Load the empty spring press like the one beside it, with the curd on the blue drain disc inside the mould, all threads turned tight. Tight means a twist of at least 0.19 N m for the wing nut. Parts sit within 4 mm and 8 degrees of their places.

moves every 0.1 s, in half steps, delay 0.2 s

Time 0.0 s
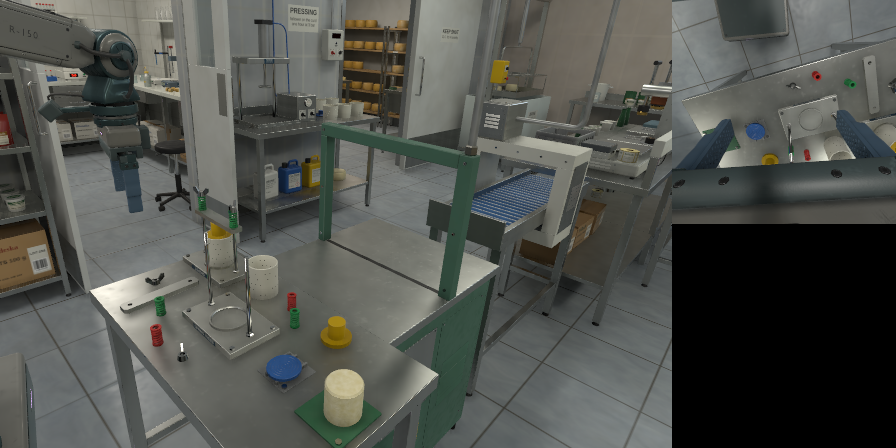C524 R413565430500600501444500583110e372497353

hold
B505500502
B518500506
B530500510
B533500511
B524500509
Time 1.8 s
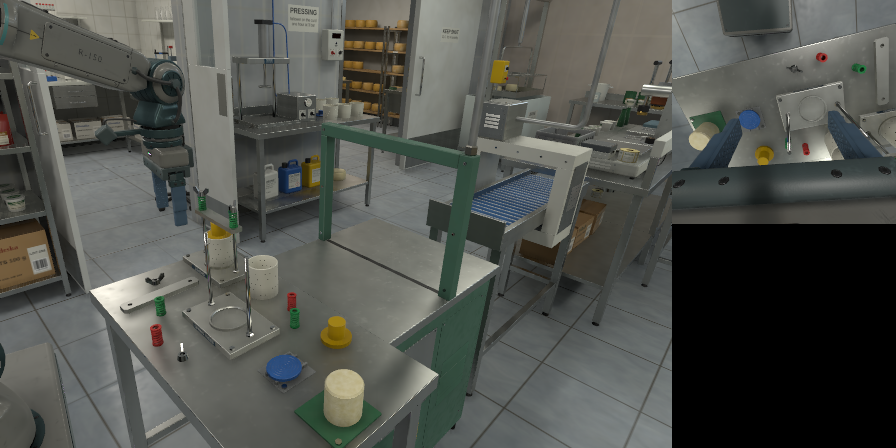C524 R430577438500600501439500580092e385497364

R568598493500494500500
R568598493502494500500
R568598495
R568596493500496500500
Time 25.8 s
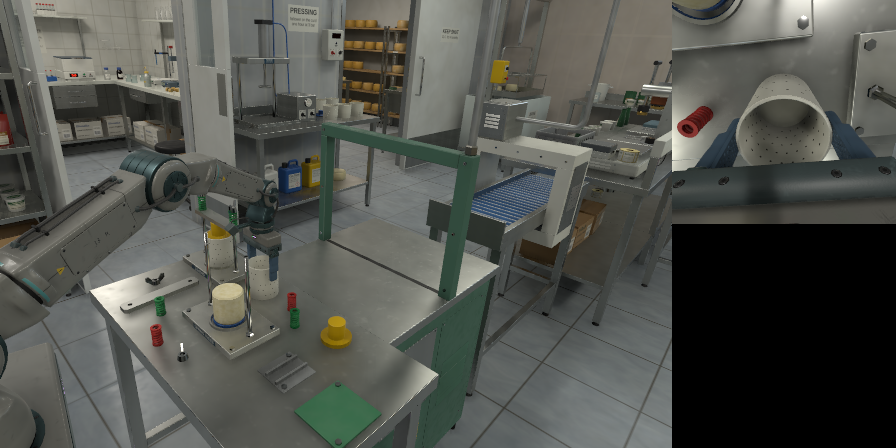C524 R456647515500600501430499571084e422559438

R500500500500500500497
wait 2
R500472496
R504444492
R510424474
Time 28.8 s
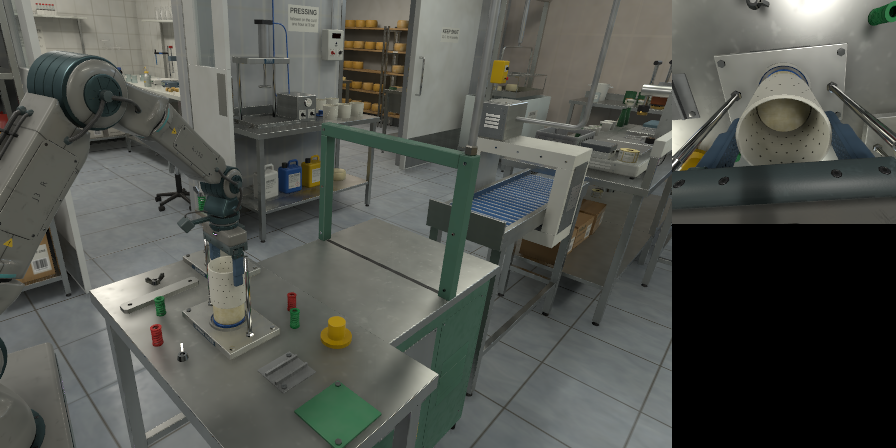C524 R442631476500600501430499571083e413519412

R500544500
R500532498
R500522498
R500510500
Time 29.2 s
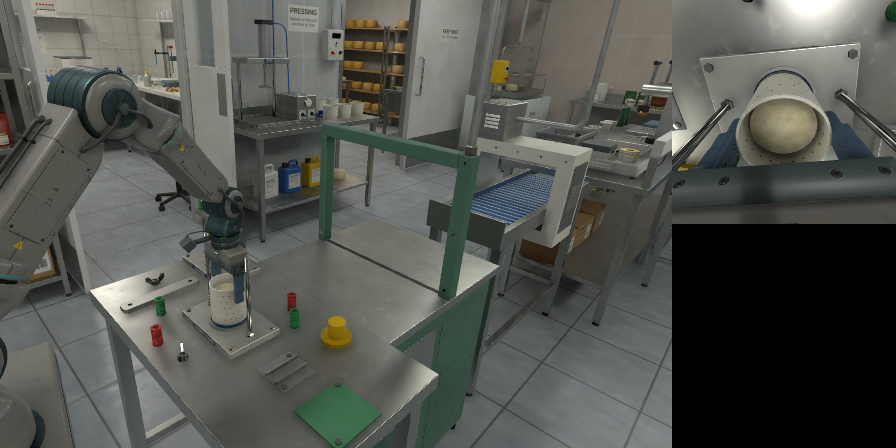C524 R442641476500600501430499571083e415524416

hold
R500500500
hold
R502500500500500500515
hold
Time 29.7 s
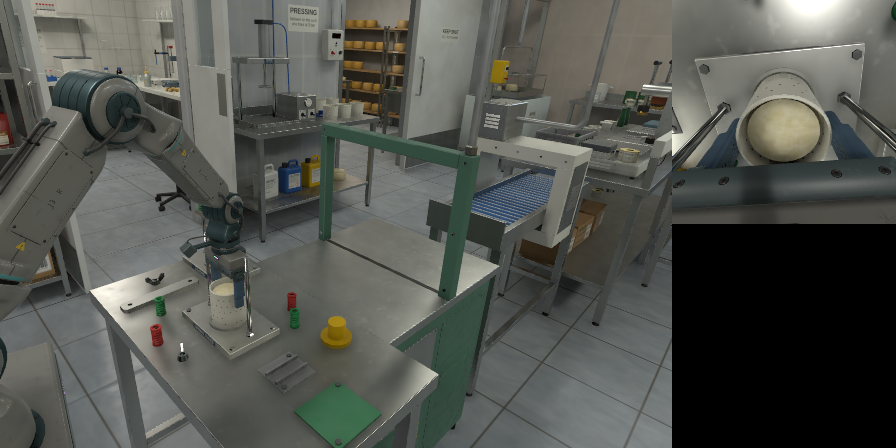C524 R442642476500600501430499571083e415524417

hold
hold
R498494498
R500470498
R500442500500500500497
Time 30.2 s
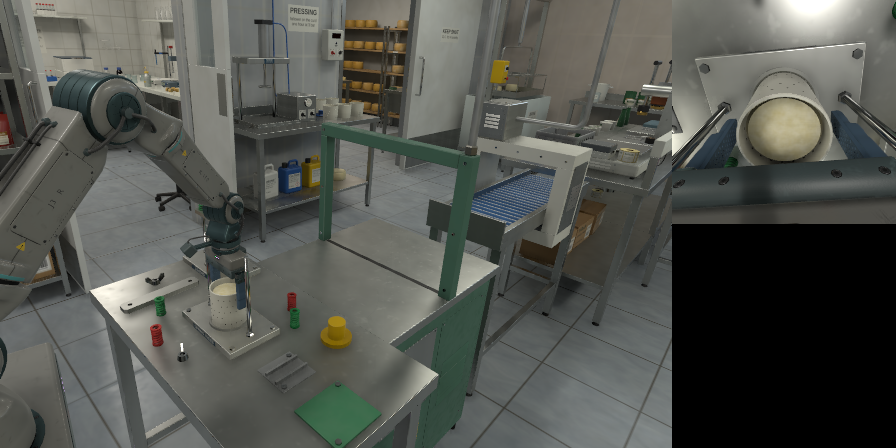C524 R442642476500600501430499571098e415524416

R502422502
R508418506498498500497
R526434524498498500497
R548458542500500500497
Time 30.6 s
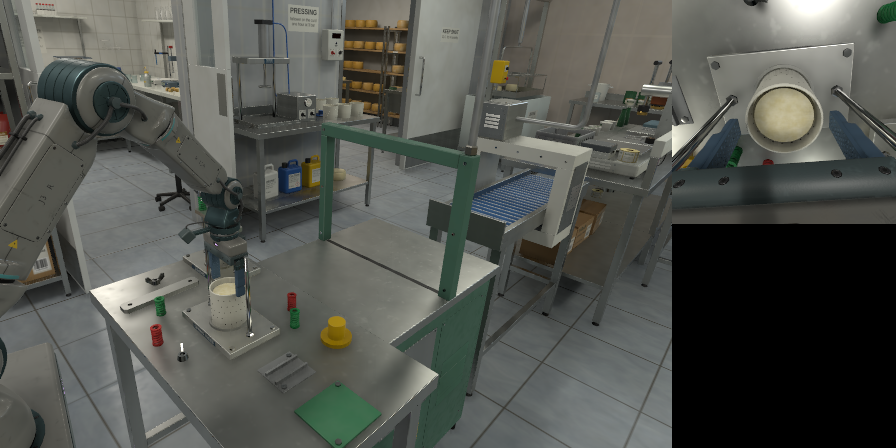C524 R442632476500600501430499571095e413520412

R568488547500502500497
R584508537500500500497
R598528507500500500497
R606540477500500500497
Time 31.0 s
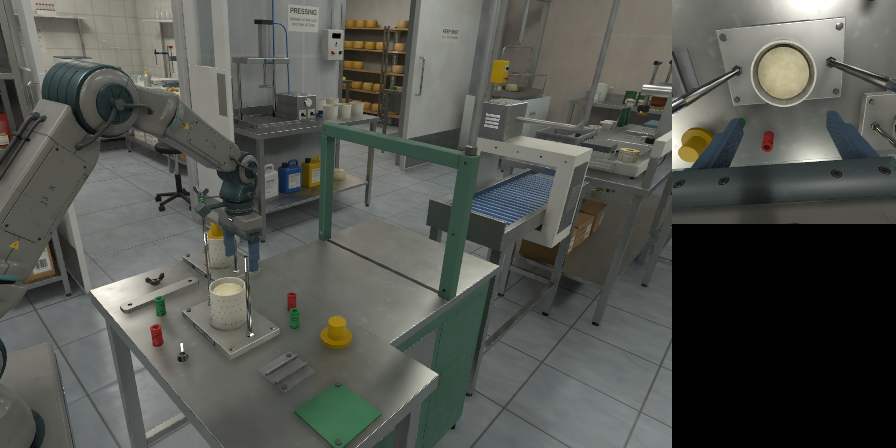C524 R451622483500600501429500571089e416522414

R606546459502500500497
R604546453502500500497
R604546451500500498497
R604546451500500498497
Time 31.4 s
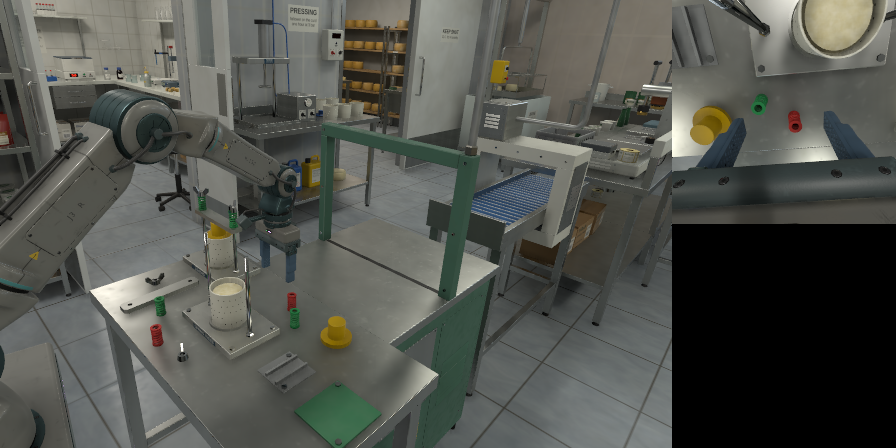C524 R474629481500600501429499571083e428532416

R600546453500500500497
R592542457500500500497
R572532467500500498497
R548522478500500498497
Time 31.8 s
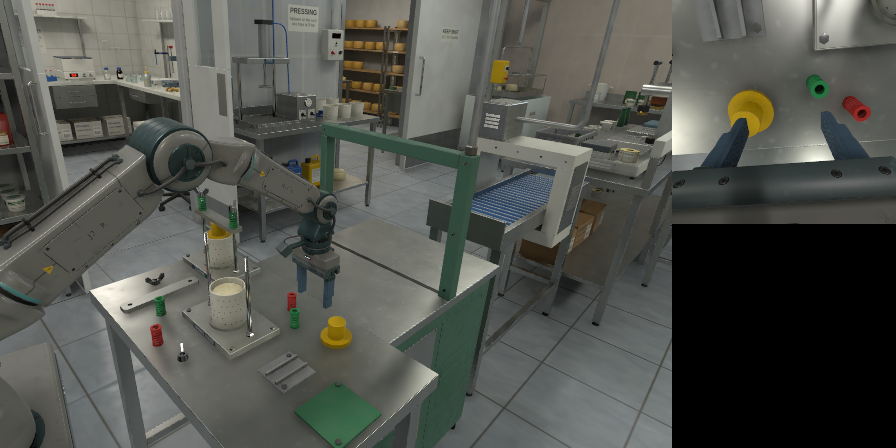C524 R496639470500600500429500571077e442542414

R524510488500500500497
R508504496500500500497
R500498500502500498497
R498498500500500498497
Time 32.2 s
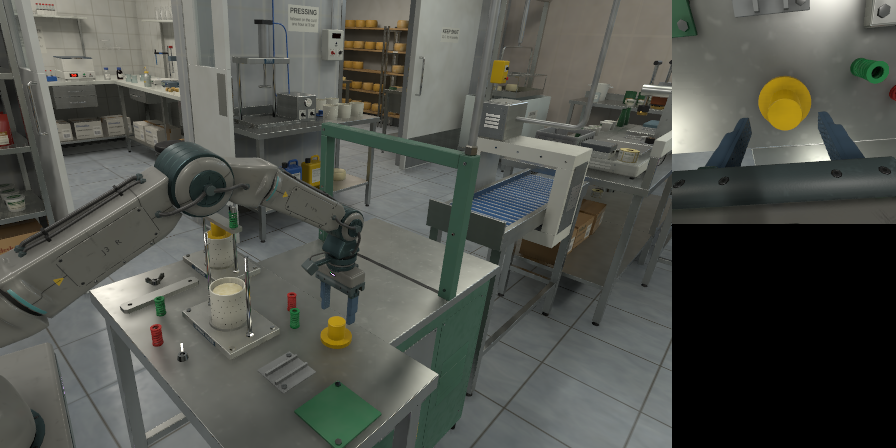C524 R508645465500600500429500571071e449549412

R500498500500500500497
R500502500500500500497
R500500500500500500497
R500502500500500500496
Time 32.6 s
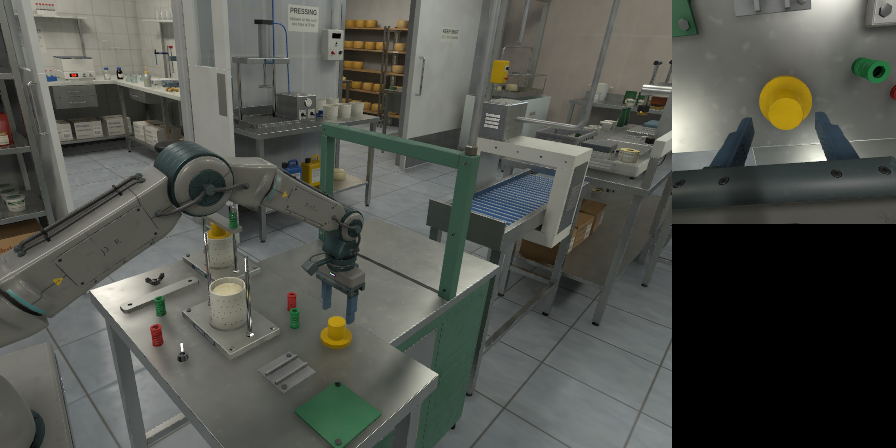C524 R508644465501600501429500570065e448549412

R498516502
R498532502
R498538502
R498536500
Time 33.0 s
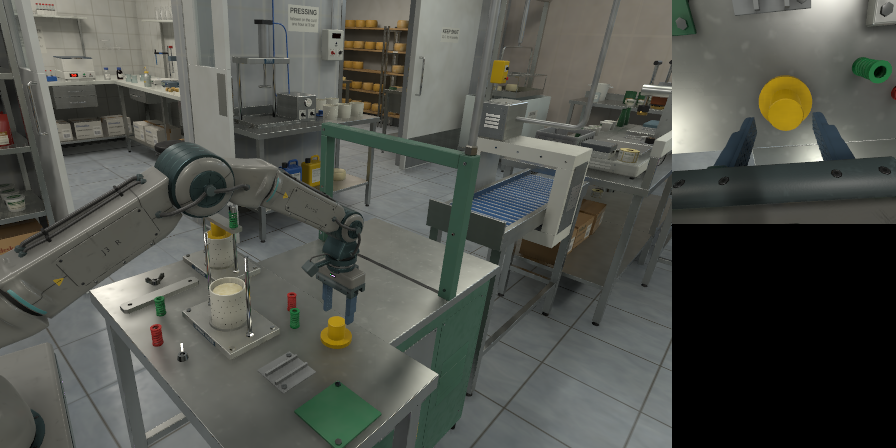C524 R508646465501600501429500571060e449549412

R500532500
R500528500
R500518500
hold
